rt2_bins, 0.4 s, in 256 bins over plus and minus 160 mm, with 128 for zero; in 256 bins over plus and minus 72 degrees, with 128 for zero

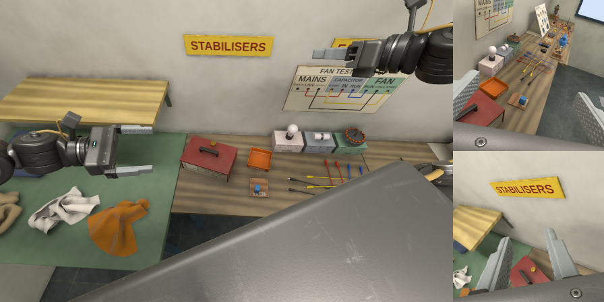R 434 -401 563, 86 38 -35, 30 -92 -26, 38. L 426 66 418, -14 -96 -25, -99 15 -1, 110. Base. Head -22 57. Camera 116 -26 791, 51 -20 -83, -37 -93 0

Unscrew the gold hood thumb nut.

0 149 140 88 148 147 120 168 128 126 91 148 133 149 0 128 128 128 128 128
